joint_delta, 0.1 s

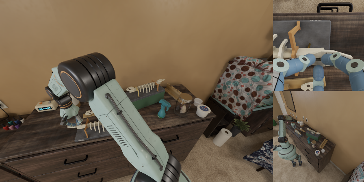R joints 6 27 92 0 56 -14, 521 -60 1045, -1 0 -100, 99 13 -1, 12, tips 0 -15 146, 12 7 146, -12 6 146. Torso joints 312. Base. Head -64 36. Camera 8 131 1580, 36 -73 -59, -90 -44 0

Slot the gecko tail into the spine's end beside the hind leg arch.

R500505504500491500499t500501500i499500500m499500501 B500500500
